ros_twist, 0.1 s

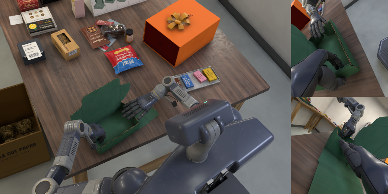R 488 -157 -3, 3 49 -87, -1 87 49, 29, tips 55 104 75, 26 142 99, 5 153 102, -18 145 97, -40 122 85. L 462 112 40, -1 10 -99, -8 99 10, 25, tips 15 -28 124, 23 -66 125, 6 -70 124, -10 -41 62, -21 -40 56. Base. Camera -179 476 1496, 41 -41 -82, -60 -80 10

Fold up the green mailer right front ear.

right_twist: {linear: {x: 0.000, y: 0.000, z: 0.000}, angular: {x: 0.00, y: 0.00, z: 0.00}}
right_gripper: {position: 0.026}
right_thumb: {thumb_x: 0.000, thumb_y: 0.000, thumb_z: 0.000}
right_index: {index_x: 0.000, index_y: 0.000, index_z: 0.000}
right_middle: {middle_x: 0.000, middle_y: 0.000, middle_z: 0.000}
right_ring: {ring_x: 0.000, ring_y: 0.000, ring_z: 0.000}
right_little: {little_x: 0.000, little_y: 0.000, little_z: 0.000}
left_twist: {linear: {x: 0.000, y: 0.000, z: 0.000}, angular: {x: 0.00, y: 0.00, z: 0.00}}
left_gripper: {position: 0.006}
left_thumb: {thumb_x: 0.000, thumb_y: 0.000, thumb_z: 0.000}
left_index: {index_x: 0.000, index_y: 0.000, index_z: 0.000}
left_middle: {middle_x: 0.000, middle_y: 0.000, middle_z: 0.000}
left_ring: {ring_x: 0.000, ring_y: 0.000, ring_z: 0.000}
left_little: {little_x: -0.003, little_y: -0.010, little_z: -0.012}
cmd_vel: {linear: {x: 0.000, y: 0.000}, angular: {z: 0.00}}
